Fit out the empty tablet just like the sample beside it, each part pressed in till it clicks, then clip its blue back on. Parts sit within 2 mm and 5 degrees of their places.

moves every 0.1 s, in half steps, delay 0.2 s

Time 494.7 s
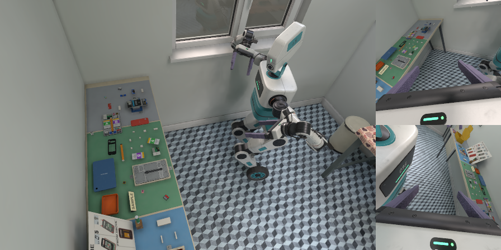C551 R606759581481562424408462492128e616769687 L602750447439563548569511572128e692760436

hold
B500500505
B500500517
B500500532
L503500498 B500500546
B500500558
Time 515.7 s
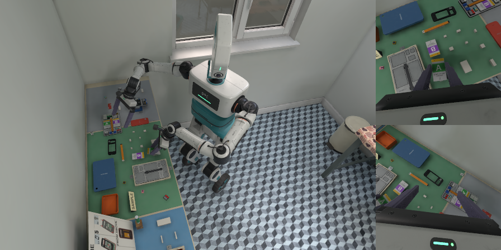C551 R410787486462586467435500576128e440753580 L462814447449586499497500600043e557750405

L510504388498480501500
L508508410497482500500
L507512435499486498500
L504510465500492500500
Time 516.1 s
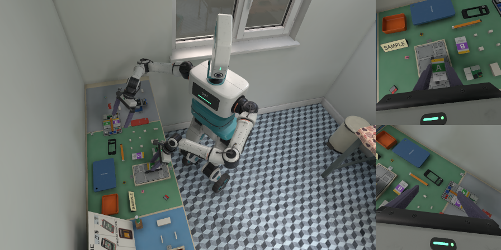C551 R410788486462586467435500576128e440753580 L464815421450586490481500598043e567748399

L502504486498496501500
L500502497
hold
hold
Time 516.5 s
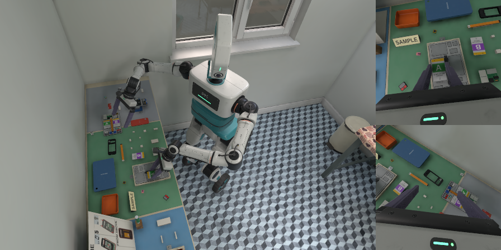C551 R410787486462586467435500576128e440753580 L465817412451586486474500597043e570749398

hold
hold
L494504499
L492508499502500499500
L492510499
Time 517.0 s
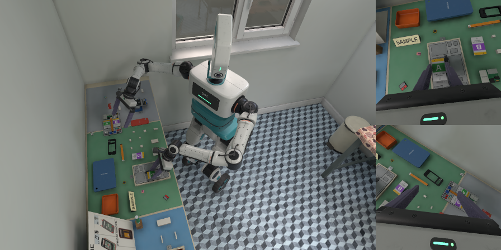C551 R410787486462586467435500576128e440753580 L465817412451586486474501596043e569749398

L493510498
L496510498
L497508500
L497506500
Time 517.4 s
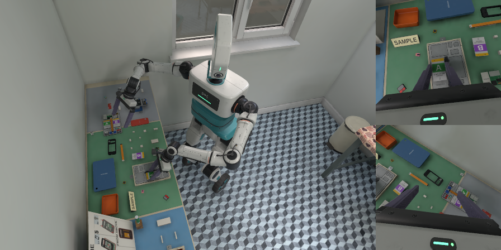C551 R410787486462586467435500576128e440753580 L463820411451586487474500596043e568750399

L500506500500500500506
hold
L500500500
hold
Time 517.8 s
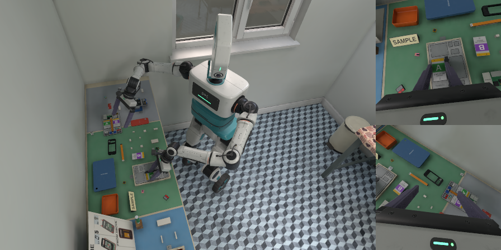C551 R410787486462586467435500576128e440753580 L463821411451586487474500596043e567751399

hold
hold
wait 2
L500490500
L500484500500500500461
